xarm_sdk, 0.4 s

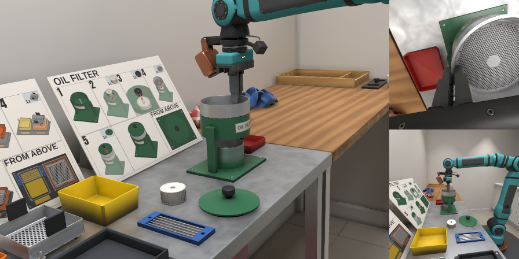R 540 -106 169, 0 0 -100, 0 100 0, 5. Camera -23 837 401, 58 -77 -27, -81 -58 -6
arm.set_servo_cartesian([540.4, -106.5, 169.3, -180.0, -0.2, 180.0])
arm.set_gripper_position(36)

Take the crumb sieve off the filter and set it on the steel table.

arm.set_servo_cartesian([510.7, -145.2, 211.0, -180.0, -0.1, 180.0])
arm.set_gripper_position(0)
